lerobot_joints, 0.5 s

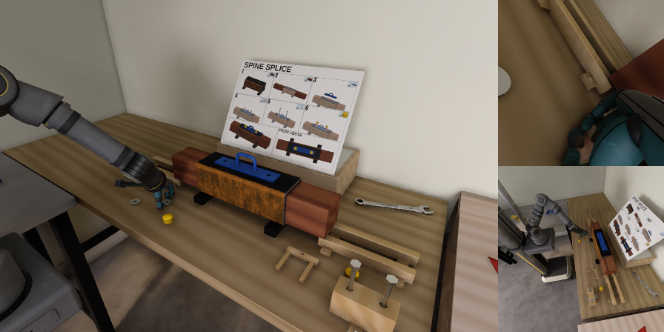R joints -37 38 -47 119 -77 -36 73, 505 16 817, 0 0 -100, 94 34 0, 15, tips 14 20 90, 14 58 91, 5 37 58. Torso joints 510. Base. Camera 57 -613 1348, 72 50 -48, 57 -82 -2
{"j1.pos": -36.7, "j2.pos": 38.4, "j3.pos": -46.8, "j4.pos": 118.7, "j5.pos": -76.5, "j6.pos": -36.2, "j7.pos": 72.9, "grip.pos": 18, "thumb_x.pos": 13.8, "thumb_y.pos": 20.1, "thumb_z.pos": 90.0, "index_x.pos": 14.2, "index_y.pos": 58.2, "index_z.pos": 90.6, "middle_x.pos": 5.3, "middle_y.pos": 37.0, "middle_z.pos": 58.5, "t1.pos": 509.5, "forward.pos": 0.0, "left.pos": 0.0, "turn_left.pos": 0.0}

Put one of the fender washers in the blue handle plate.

{"j1.pos": -37.6, "j2.pos": 36.0, "j3.pos": -48.1, "j4.pos": 118.8, "j5.pos": -80.8, "j6.pos": -35.6, "j7.pos": 76.2, "grip.pos": 14, "thumb_x.pos": 13.8, "thumb_y.pos": 22.0, "thumb_z.pos": 89.4, "index_x.pos": 14.1, "index_y.pos": 54.9, "index_z.pos": 90.1, "middle_x.pos": 5.3, "middle_y.pos": 37.0, "middle_z.pos": 54.0, "t1.pos": 509.4, "forward.pos": -0.1, "left.pos": 0.0, "turn_left.pos": 0.0}
